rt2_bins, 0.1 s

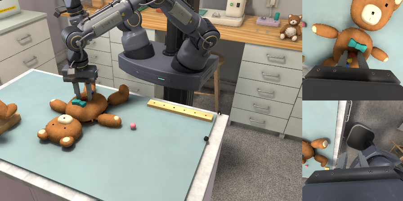R 302 -255 184, -13 22 -97, -87 -50 0, 33. L 563 -51 93, 0 0 -100, 46 -89 0, 30. Base. Camera 1127 583 625, -71 -43 -56, -52 85 0

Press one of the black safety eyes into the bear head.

0 128 128 128 128 128 128 179 127 131 138 128 126 133 184 128 128 128
